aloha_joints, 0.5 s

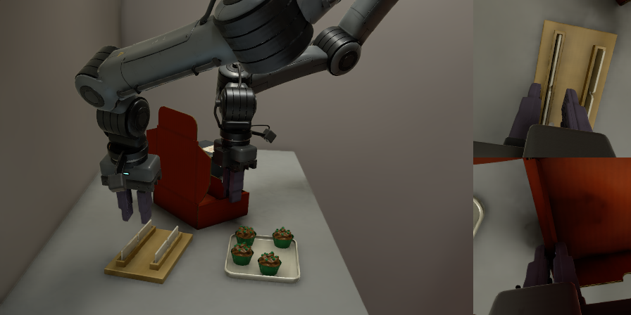R joints 28 0 -55 63 -68 -66 58, 375 36 60, -1 0 -100, 85 -52 0, 9. L joints 37 37 -54 66 -65 -19 13, 489 264 86, 3 -26 -97, -99 -11 0, 26. Torso joints 624. Base. Camera 71 1015 475, 28 -91 -30, -95 -31 6
[0.653, 0.654, -0.947, 1.147, -1.139, -0.338, 0.229, 0.28, 0.485, 0.000, -0.953, 1.098, -1.182, -1.144, 1.017, 0.10, 0.624, 0.000, 0.000, 0.000]

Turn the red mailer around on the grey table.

[0.653, 0.654, -0.946, 1.147, -1.140, -0.338, 0.228, 0.28, 0.479, -0.121, -0.847, 0.952, -0.959, -1.224, 1.229, 0.09, 0.624, 0.000, 0.000, 0.000]
